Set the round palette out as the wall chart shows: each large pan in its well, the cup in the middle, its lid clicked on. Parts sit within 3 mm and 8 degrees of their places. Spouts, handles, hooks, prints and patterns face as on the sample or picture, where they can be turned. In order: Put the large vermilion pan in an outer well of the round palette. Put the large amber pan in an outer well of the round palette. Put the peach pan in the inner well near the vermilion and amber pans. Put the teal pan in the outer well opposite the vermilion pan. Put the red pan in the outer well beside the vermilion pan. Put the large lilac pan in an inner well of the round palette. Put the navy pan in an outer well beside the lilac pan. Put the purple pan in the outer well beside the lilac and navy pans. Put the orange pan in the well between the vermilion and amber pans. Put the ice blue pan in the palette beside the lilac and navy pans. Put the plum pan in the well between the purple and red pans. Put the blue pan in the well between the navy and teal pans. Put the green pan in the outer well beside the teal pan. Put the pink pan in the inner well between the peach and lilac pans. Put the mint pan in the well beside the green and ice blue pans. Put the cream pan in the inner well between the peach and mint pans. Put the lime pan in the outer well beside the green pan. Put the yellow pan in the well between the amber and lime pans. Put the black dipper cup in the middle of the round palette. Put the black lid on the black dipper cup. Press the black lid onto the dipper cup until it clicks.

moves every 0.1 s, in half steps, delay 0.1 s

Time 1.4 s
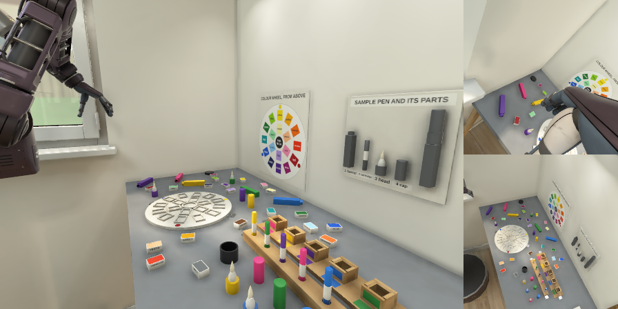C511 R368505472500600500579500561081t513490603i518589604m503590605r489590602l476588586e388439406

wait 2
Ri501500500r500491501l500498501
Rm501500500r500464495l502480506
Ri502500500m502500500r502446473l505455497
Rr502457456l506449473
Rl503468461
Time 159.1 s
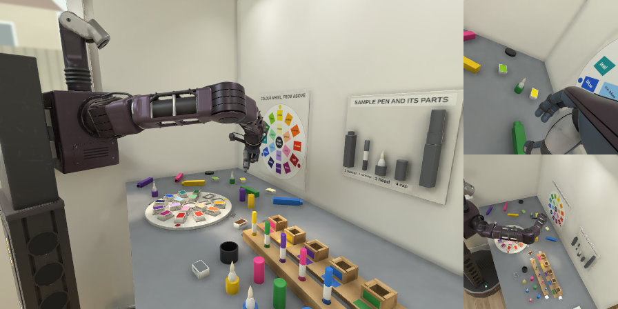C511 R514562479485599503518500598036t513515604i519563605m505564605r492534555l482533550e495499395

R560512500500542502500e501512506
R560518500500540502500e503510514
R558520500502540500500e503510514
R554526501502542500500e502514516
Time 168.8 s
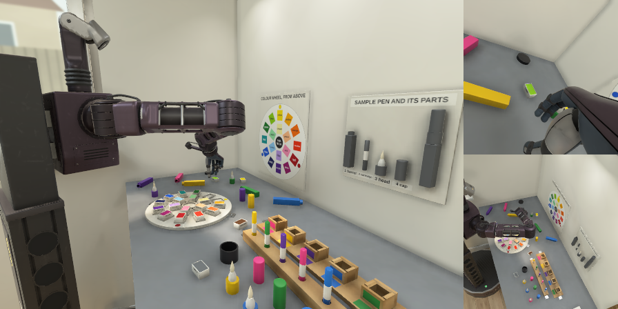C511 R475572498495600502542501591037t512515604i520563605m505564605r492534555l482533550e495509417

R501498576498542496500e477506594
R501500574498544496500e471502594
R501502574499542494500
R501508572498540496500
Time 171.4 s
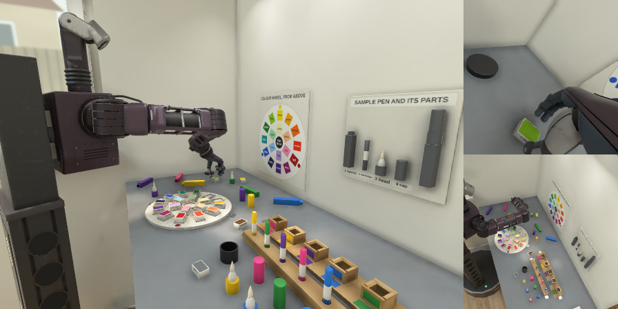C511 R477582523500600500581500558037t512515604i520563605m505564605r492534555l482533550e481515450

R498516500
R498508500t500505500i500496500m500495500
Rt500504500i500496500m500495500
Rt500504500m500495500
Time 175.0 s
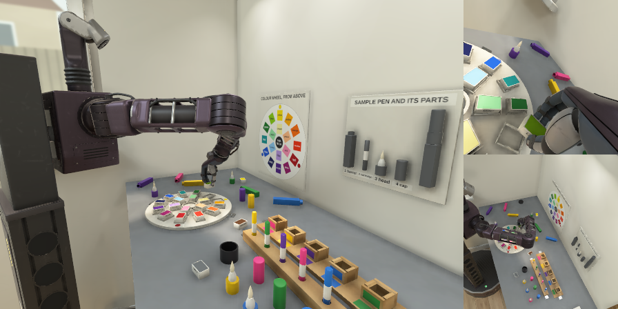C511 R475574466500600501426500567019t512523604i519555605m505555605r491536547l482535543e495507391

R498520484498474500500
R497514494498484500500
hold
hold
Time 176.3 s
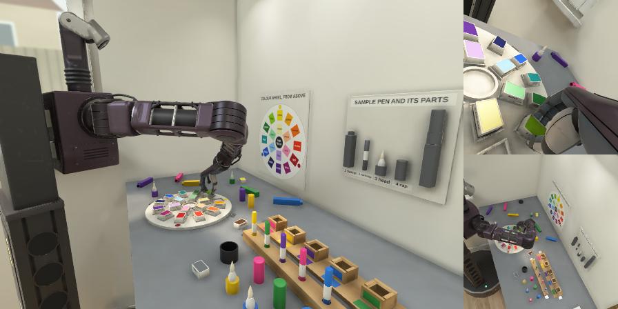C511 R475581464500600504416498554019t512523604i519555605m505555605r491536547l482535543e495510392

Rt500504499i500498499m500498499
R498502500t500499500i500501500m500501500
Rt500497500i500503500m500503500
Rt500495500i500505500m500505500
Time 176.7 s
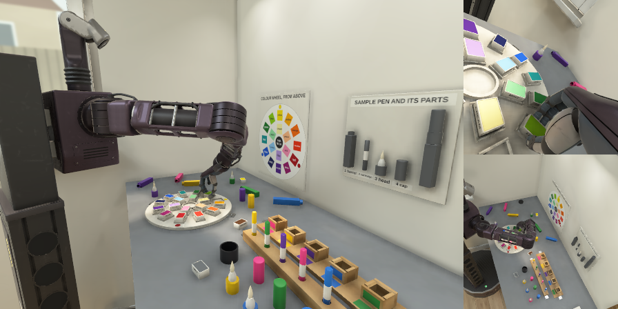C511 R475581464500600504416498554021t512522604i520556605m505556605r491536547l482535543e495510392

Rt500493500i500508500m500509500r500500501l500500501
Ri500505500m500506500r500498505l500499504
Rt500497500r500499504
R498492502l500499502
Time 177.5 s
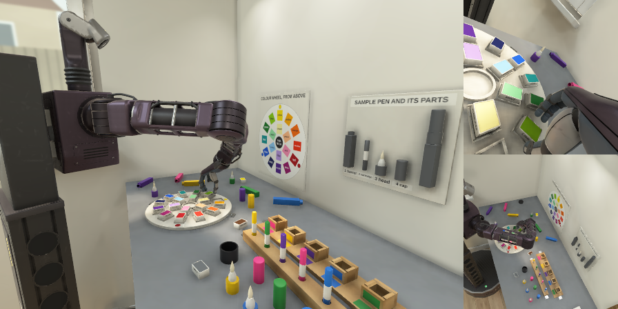C511 R476577465500600504417498556036t512515604i520563605m505564606r491534553l482533547e495508392

R521468536498536500500l500500501
R519478534500540500500r500500502l500500501e500482504
R517484532500542500500l500500501e500480504
R519488532500542500500
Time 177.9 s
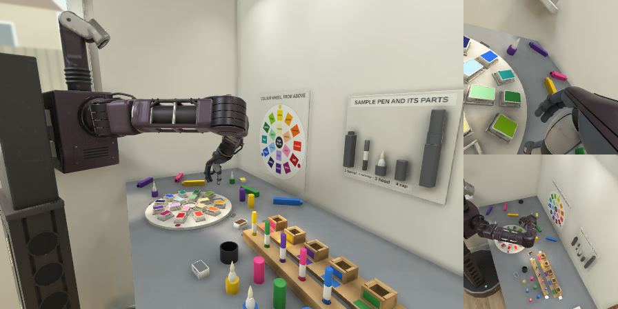C511 R480571471501600503431498572036t512515604i520563605m505564606r491534554l482533549e495506393

R519488534500542500500
R519488534500542500500l500500501
R519492534500542498500
R519494534500542500500
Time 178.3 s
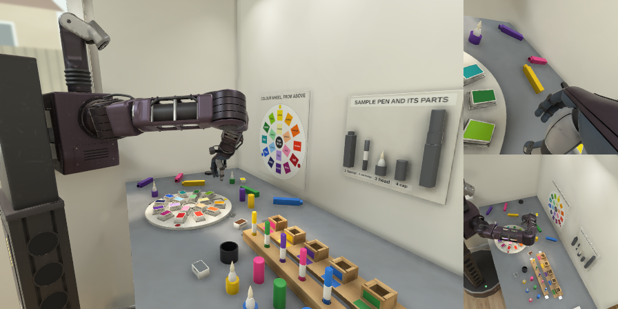C511 R484569478501600502457498590036t512515604i520563605m505564606r491534555l482533550e495501396

R519494534500542500500l501499500
R521494534500542500500e502494524
R521496534500542500500e502498526
R521498534500542500500e502498526
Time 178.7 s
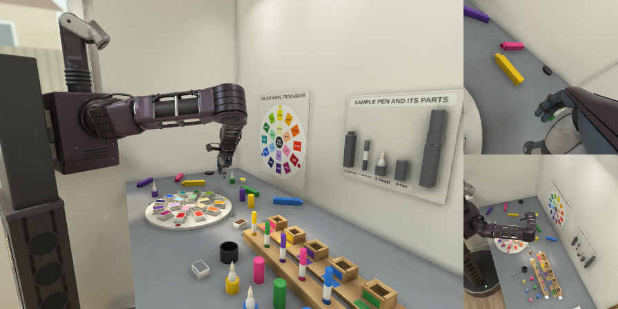C511 R489568485502600502484499599036t512515604i520563605m505564606r491534555l482533550e496499401

R519498534500542500500e499492530
R519496534500542500500e499496530
R519498534500542500500
R521498534500542500500
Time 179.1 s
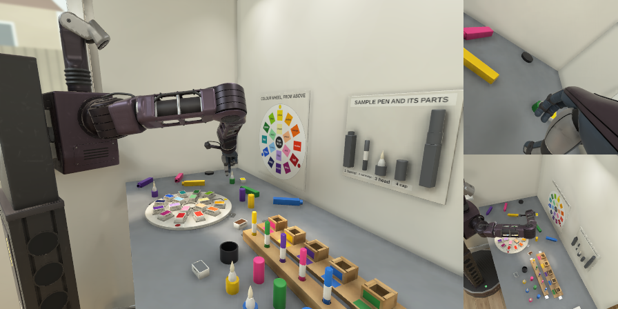C511 R492568491502600501508499600036t512515604i520563605m505564606r491534555l482532550e495498406

R521500534500542500500
R519498534500542500500
R519498534500544500500
R519498534500542500500
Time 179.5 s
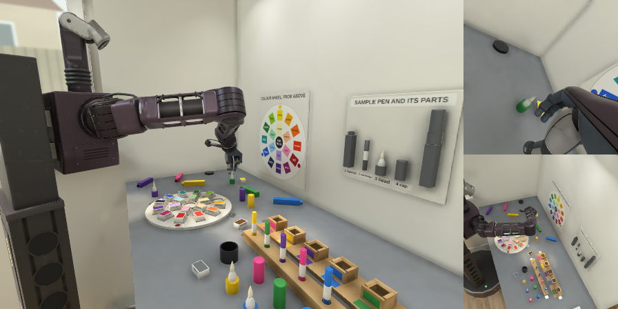C511 R497568498502600500539499592036t512515604i520563605m505564606r491534555l482532550e495500415

R521498534500542500500
R521500534500542500500
R519500532502542500500
R519498532502542500500e487502549
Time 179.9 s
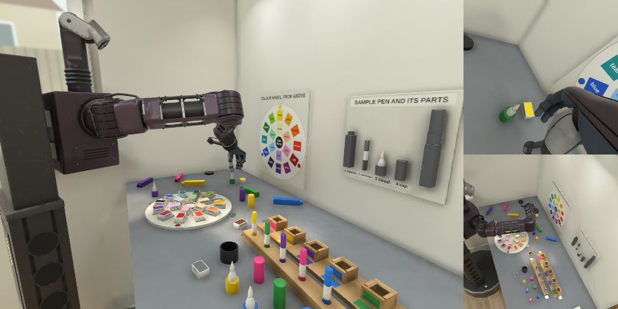C511 R502568505501600499564500577036t512515604i520563605m505564606r491534555l482532550e493502424

R519498534500540500500e483498555
R519500534500540498500
R519504534500542498500
R517506532500542500500
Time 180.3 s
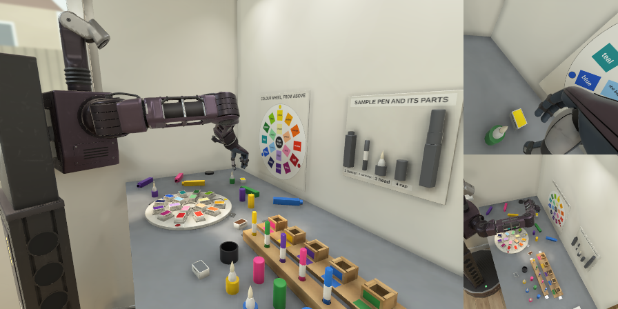C511 R506568511500600499581500559036t512515604i520563605m505564606r491534555l482532550e491502433

R515516528500542500500
R512524521500540500500e471514551
R508528517502540498500e471516551
R505526513502532498500
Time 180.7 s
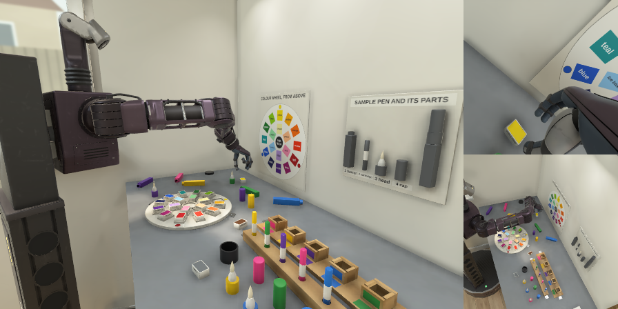C511 R510572517500600500595501531036t512515604i520563605m505564606r491534555l482532550e484506446

R501520506500524498500
R500512500500514500500
R498504500
hold
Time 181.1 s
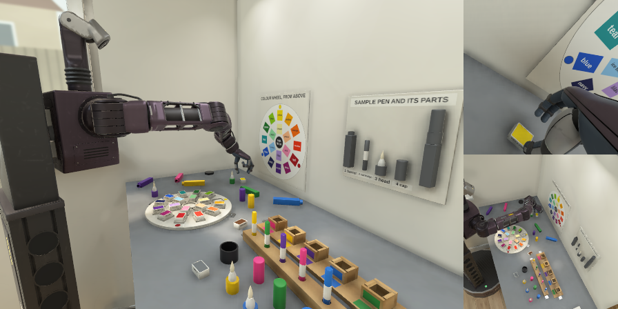C511 R510576518500600500599500516036t512515604i520563605m505564606r491534555l482532550e482509450

hold
hold
R496508500
R496520500500502498500
R496528500
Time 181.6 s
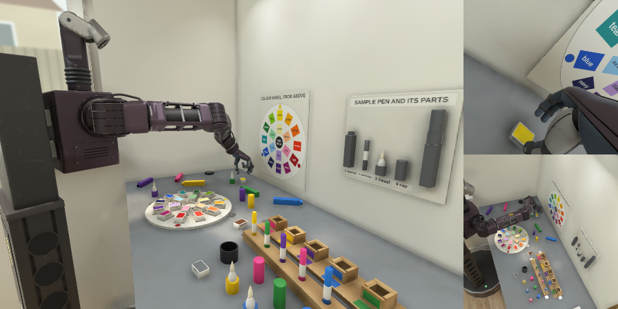C511 R510577518500600500599500515036t512515604i520563605m505564606r491534555l482532550e481510450

R496530500
R496528500
R496524498t500505500i500496501m500495500
R496514500
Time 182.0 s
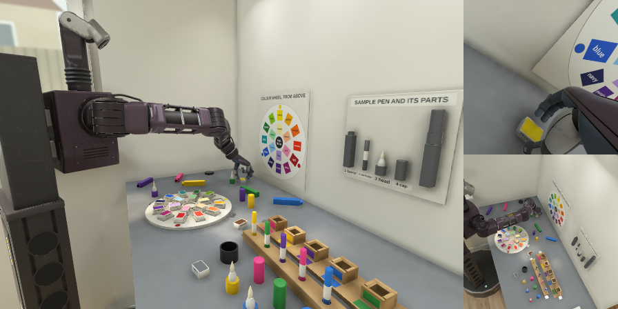C511 R510583518500600500599499515035t512516604i520563605m505563606r491534555l482532550e481514451

R498508500t500505500i500496500m500495500
R498504500t500504500i500494500m500494500
Rt500504500i500494500m500494500
Rt500504500i500495500m500494500
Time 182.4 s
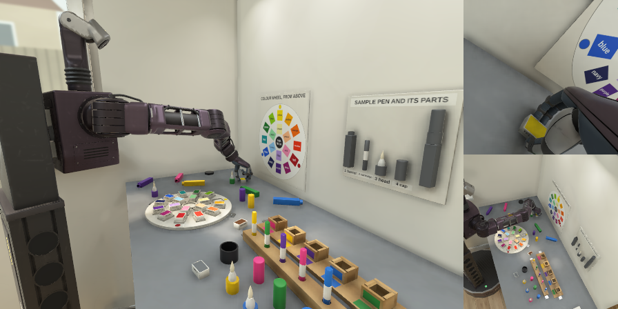C511 R510585518500600500599499515024t512521604i520557606m505556606r491534555l482532550e480515451

Rt500499500i500494500m500499500
Rt501505499i500497499m500497499
R498490500t501512497i499495498m500495497r500500498l500501498
R498474500t502518495i499494498m500493497l501500498
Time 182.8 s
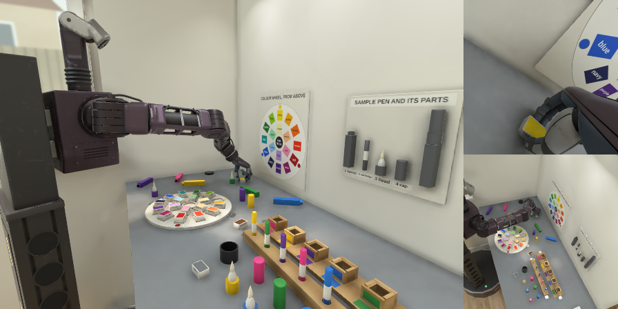C511 R510584518500600500599499515020t512521605i520554605m505554605r491534555l482533549e480515451

R495454493500494500500i499494498r500500498l501500498
R490438483500484500500i499492498r500500498l501500498e527450466
R487434473500472500500m500492497r500500498e535444447
R483442464500462500500r500500498l500500498e536446437
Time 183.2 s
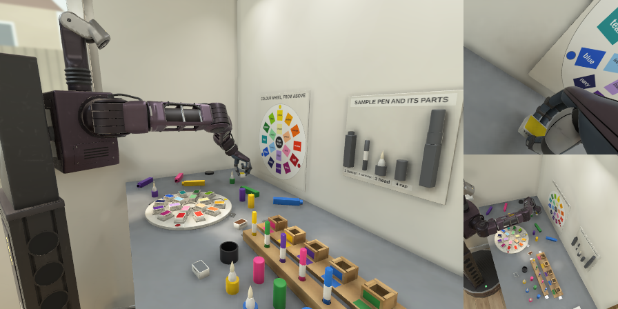C511 R509574515501600500597499524019t513522604i520554606m505554605r492534552l483533547e485506445

R482456458498458500500e535460431
R480468454498458502500r500500498l500500498
R479474450500458502500
R477484448500458500500
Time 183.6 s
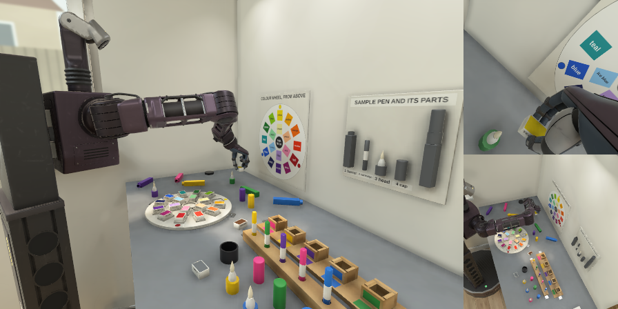C511 R506567508500600500588500548019t513522604i520554606m506554605r492534550l482533545e490501434

R475490445500458500500r500501498l500501499
R475496443500458500500
R475498443500458502500
R475500443498458502500e509494425
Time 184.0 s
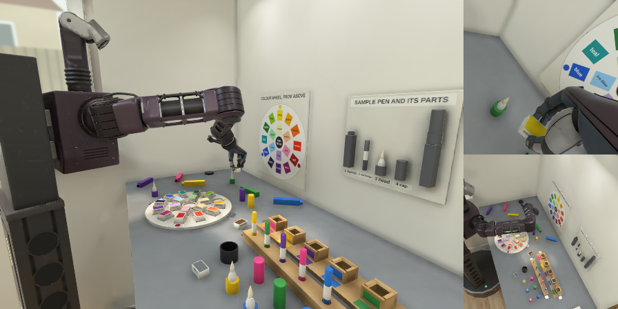C511 R501566495500600501568499573019t513522604i520554606m506554605r492535548l482534544e495499415

R475498445498460500500e505492430
R475498445500458500500r500501499l500501499e501492430
R475500443500458500500e499502428
R477500444500458502500e497510425
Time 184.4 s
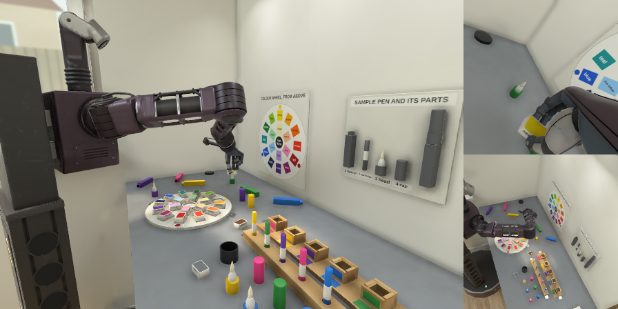C511 R496566485500600500545499589019t513522604i520554606m506554605r492535548l482535543e495498401

R477500444500458500500e493512427
R477502446500458500500e490514431
R475504445498458500500e489520431
R475504445498458500500
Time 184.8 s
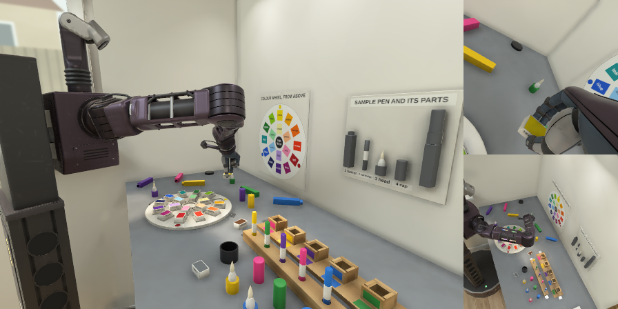C511 R493566475500600501521499598019t513522604i520554606m506554605r492536547l482535543e494500390

R475510445498458500500
R475512445500458500500
R477516448500458500500
R479520448500458500500
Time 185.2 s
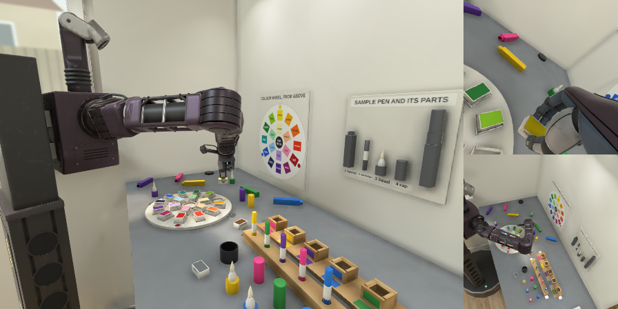C511 R488569463500600501490499599019t513522604i520554606m506554605r492536547l482535543e491504377

R480526452498458500500
R482532458498460500500
R485532470498464500500
R492528483500474500500
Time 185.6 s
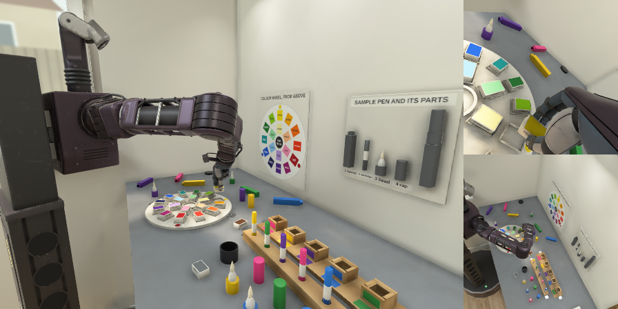C511 R484574454500600500464500593019t513522604i520554606m506554605r492536547l482535543e489507372

R495518493500484500500
R498508500
hold
hold
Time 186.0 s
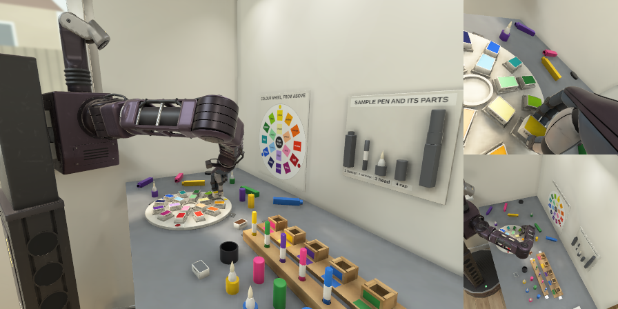C511 R484577453500600500457500590019t513522604i520554606m506554605r492536547l482535543e489507373

R496506502
R496512504500498502500
R496516504
R498514502
